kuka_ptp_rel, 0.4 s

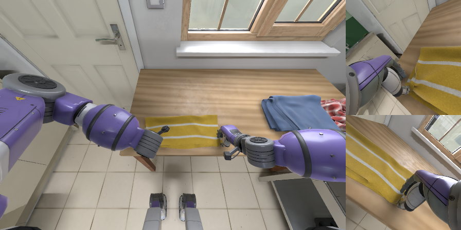R joints 86 71 -121 133 -3 -58 97, 331 -231 824, 2 -2 -100, 100 8 2, 26, tips 15 26 125, 21 67 126, 4 67 126, -13 67 122. L joints 92 29 -124 126 39 -104 164, 319 146 823, 0 0 -100, -59 -81 0, 26, tips 15 -26 124, 21 -67 125, 4 -67 125, -12 -68 121. Torso joints 477. Base. Head 0 57. Camera 133 0 1353, 54 0 -84, 0 -100 0

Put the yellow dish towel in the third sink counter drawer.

R: PTP_REL {A1 -0.47, A2 1.43, A3 -0.18, A4 1.30, A5 0.33, A6 0.26, A7 0.35}
R: GRIP(26.3)
L: PTP_REL {A1 -0.44, A2 3.26, A3 -0.64, A4 2.27, A5 -3.01, A6 -0.02, A7 -1.70}
L: GRIP(26.4)
